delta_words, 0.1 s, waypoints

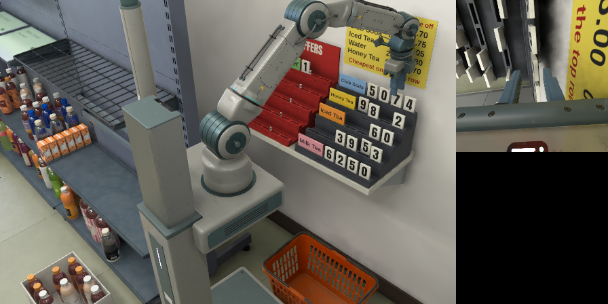R 509 770 1370, 8 99 7, 74 -10 67, 33. Base. Camera 1016, -4 58 81, 100 7 0

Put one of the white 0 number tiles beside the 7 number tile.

R down 3 away 1 tipaway 0 B500500500
